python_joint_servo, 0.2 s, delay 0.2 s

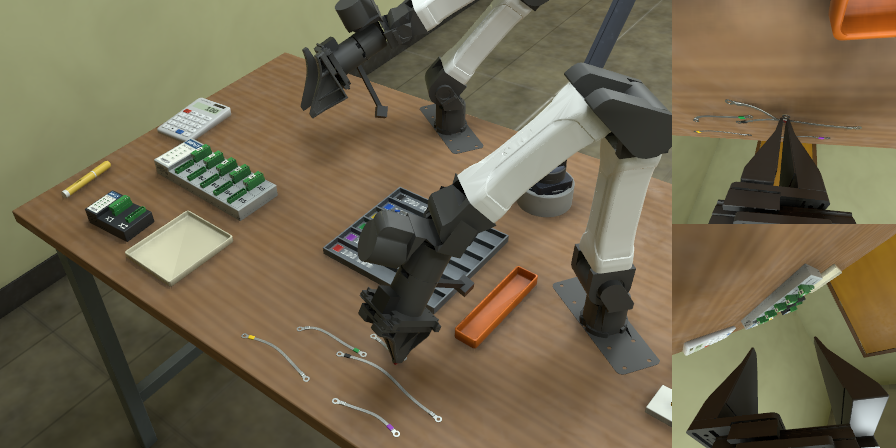R joints -14 -39 158 -5 69 11, 358 -304 114, 92 14 -37, -2 95 31, 75. L joints 8 -1 132 20 102 20, 382 275 23, 50 14 -85, -26 97 1, 5. Camera 610 959 878, -17 -75 -64, -96 28 -8
right.servo_j([-0.249, -0.688, 2.757, -0.092, 1.196, 0.184])
right.gripper.move(0.075)
left.servo_j([0.142, -0.021, 2.297, 0.357, 1.782, 0.347])
left.gripper.move(0.005)

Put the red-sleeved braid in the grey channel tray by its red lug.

left.servo_j([0.264, -0.053, 2.017, 0.715, 1.893, 0.574])
left.gripper.move(0.000)
